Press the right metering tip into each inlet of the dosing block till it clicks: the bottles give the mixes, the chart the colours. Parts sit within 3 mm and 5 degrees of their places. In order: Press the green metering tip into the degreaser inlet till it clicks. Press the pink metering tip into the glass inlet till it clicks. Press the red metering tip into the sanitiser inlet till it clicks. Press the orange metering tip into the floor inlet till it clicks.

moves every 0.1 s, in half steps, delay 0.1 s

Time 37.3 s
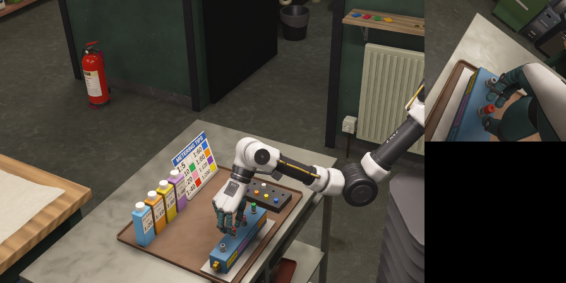C534 R496777545498600497437496422021t515529624i524565625m506565625r490541561l478541555e584755559

R504486498r500500502l501498504
R504476500500500502500i500499500
R509462513502500516500r500500502l501499503
R517458530503498528500r500500502
R530462559506498534500r500500502l500500502
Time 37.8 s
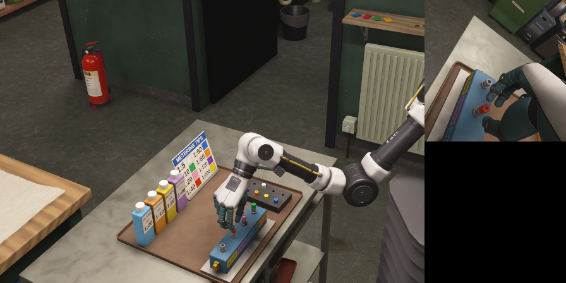C534 R498770549485599498439489422021t515528624i524564625m506565626r490541564l479539558e587758560

R537474583509498531500r500500502
R540486596511498525500
R541496600512498519500r500499501
R539502600511498511500
R539508600510498503500
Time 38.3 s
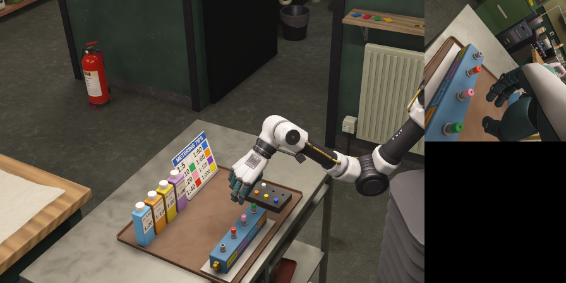C534 R507769574468595507442486419021t515528624i524564625m506564626r490540566l478539560e602764585

R537514599507498493500
R534522597504498485500
R532532593500500480500
R527542586497498474500
R519550566491498469500
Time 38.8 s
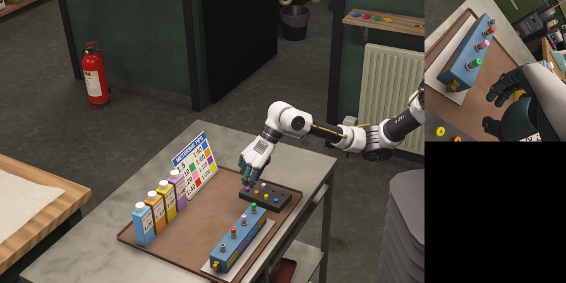C534 R514776596480598508442495419021t515528624i524564625m506564626r490540566l478539560e611754613

R511550545489498469500
R504542522489498473500
R501530506492498481500
R500514498
hold
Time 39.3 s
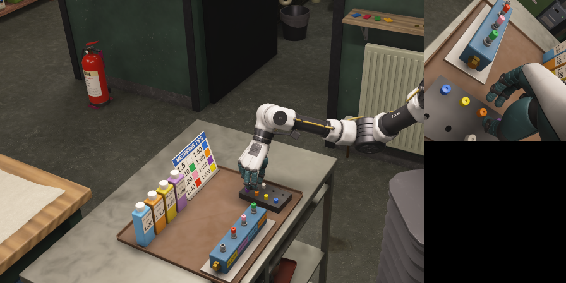C534 R516786602500600500443500418021t515528624i524564625m506564626r490540566l478539560e605752613

R502498500500500500500
hold
R502496498
R502500498
R502510498
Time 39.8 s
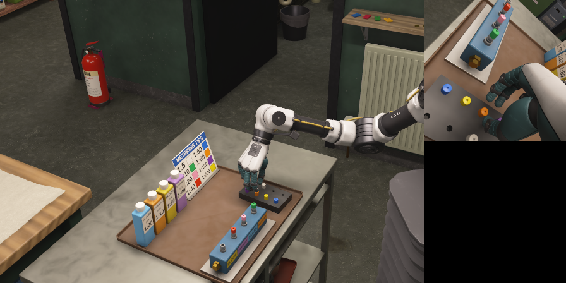C534 R516786602500600500443500418021t515528624i524564625m506564626r490540566l478539560e605752613

R502520498
R502524498
R502520498
R502512498
R502504498
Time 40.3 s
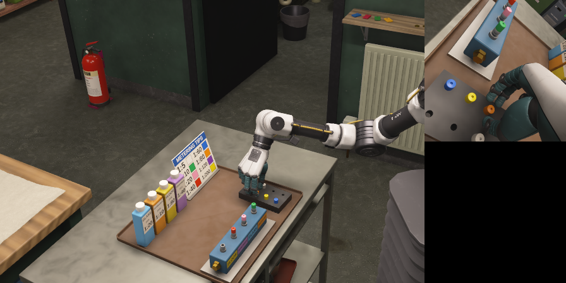C534 R516791602500600500443500418021t515528624i524564625m506564626r490540566l478539560e605753611

hold
hold
Rt500504500i500496500m500495499
hold
Ri500495500m500495500
Rt500503500i500495500m500496500
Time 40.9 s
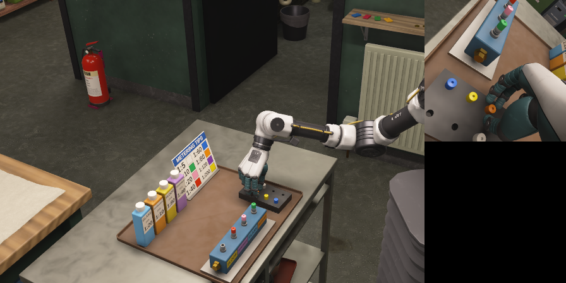C534 R516792602500600500443500418013t515532624i524560625m506560625r490540566l478539560e605753611

R500498498t500503500i500495500m500496500
Rt500503500i499495500m500495500
Rt500503500i499495500m500496500
R502496498t500501500i499499500m501500500
Rt501508498i499497498m500497498r500500499l501500499
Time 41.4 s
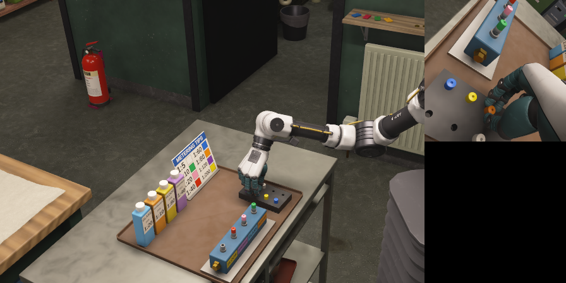C534 R516792602500600500443500418007t515533624i524556626m506556626r490540566l478539560e605753611

Rt502515495i499493497m500494496r500500497l501500497
Rt502517494i499492497m499493496
Rt501512496i499494498m499494497r500500497
R502490498t501512496i498493497m499493497r500500497l501501497
R502480498
